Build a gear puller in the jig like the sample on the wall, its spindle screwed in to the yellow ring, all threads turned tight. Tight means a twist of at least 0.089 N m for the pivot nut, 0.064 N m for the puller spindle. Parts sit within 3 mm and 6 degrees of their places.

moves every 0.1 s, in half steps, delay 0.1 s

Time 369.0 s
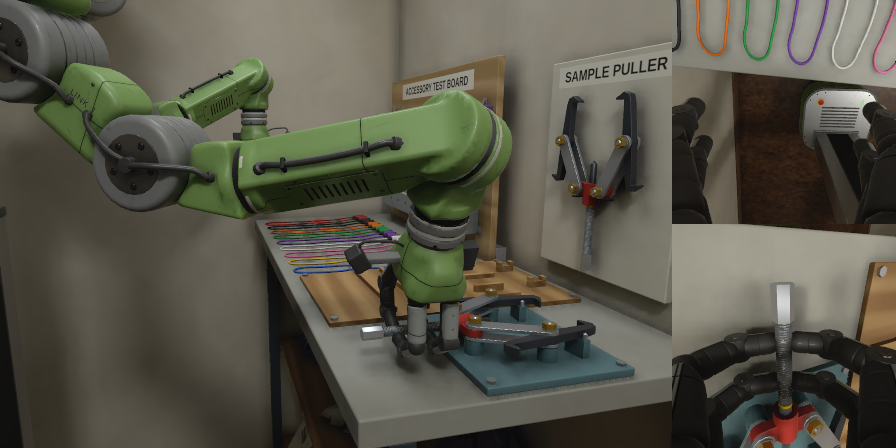C510 R521561393486581557481442579005t518489629i518511630m482511630r482490630e459506380 L454536549500600500530500405126t518574647i518426647m482426647r482574647e402497498

Ri500492495m500492495
R500494496504500500500m500491495r500507496
Rt500504497i500492495m500492495
Rm500493496r500507496
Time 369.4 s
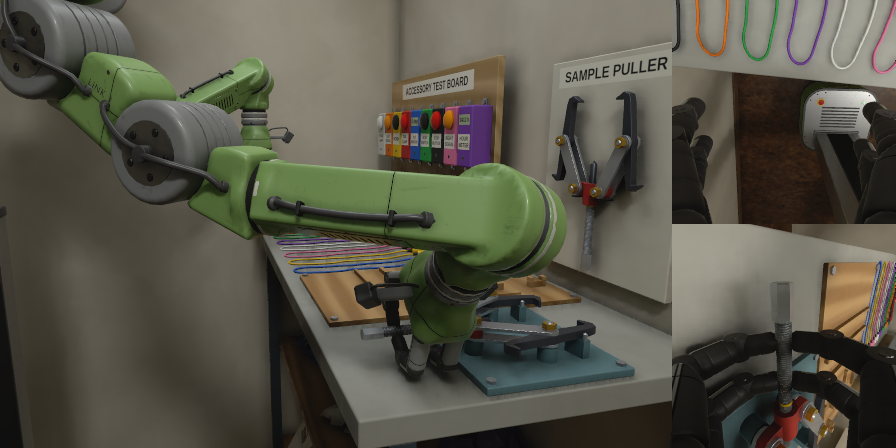C510 R521560394483566573484425564006t518489630i518511630m482511630r482489630e461505377 L454536549500600500530500405126t518574647i518426647m482426647r482574647e402497498

Rt500503498i500494497m500495497r500505497
R500498496496500500500t500501499i500498499m500498499r500502499
R500498496492500501500t500499500i500501500m500501500r500499500
R500498496484500498500t500499500r500499500
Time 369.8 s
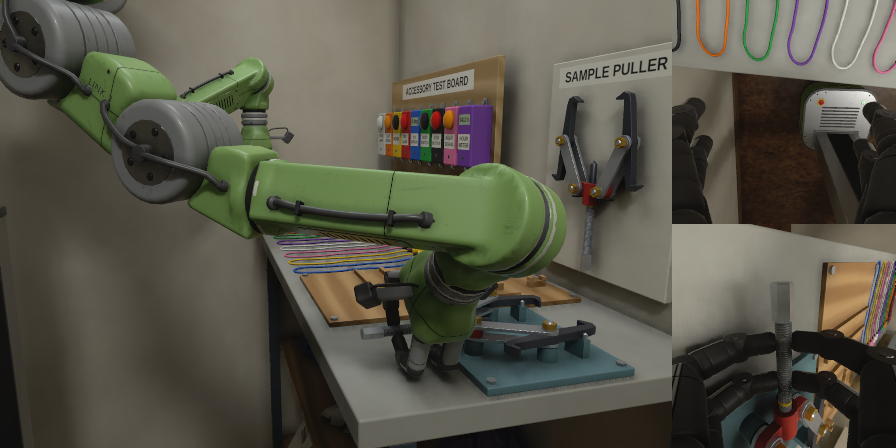C510 R521560394484567572484426565008t518488630i518512631m482512631r482488631e461506377 L454536549500600500530500405126t518574647i518426647m482426647r482574647e402497498

R500498498471498495500t500498499i500501499m500501499r500498499
R496502502439498488500t500498500i500502499m500502499r500498500
R496502502408500481500t500498500r500498500
R494500503391500475500
